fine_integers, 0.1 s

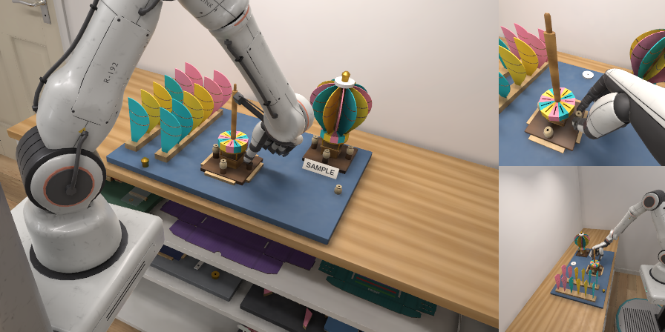R 544 -187 935, 7 45 -89, 99 -16 0, 5, tips 22 47 176, 22 82 178, 9 64 89, -14 60 80, -31 59 72. Base. Camera -405 -441 1613, 78 21 -59, 30 -95 5
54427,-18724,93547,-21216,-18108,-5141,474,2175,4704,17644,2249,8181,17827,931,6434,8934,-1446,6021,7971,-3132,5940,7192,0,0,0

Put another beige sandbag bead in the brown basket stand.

54395,-18678,92871,-21224,-18108,-5140,0,2264,5706,17352,2409,7299,17552,924,6426,8907,-1468,5982,8029,-3077,5937,7174,-10,-22,0
